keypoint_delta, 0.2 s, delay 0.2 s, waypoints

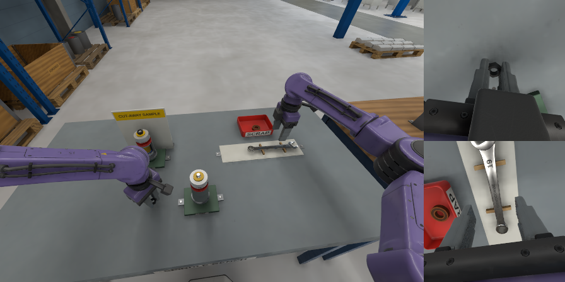R 282 485 520, -1 100 0, 12 1 -99, 59. L -202 553 257, 0 100 0, 52 0 86, 18. Base. Head -7 46. Camera 593, 0 72 70, 100 0 0

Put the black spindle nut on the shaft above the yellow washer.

R500500499500499501501500501 L503388500491499484509499514 B500500500 E499499
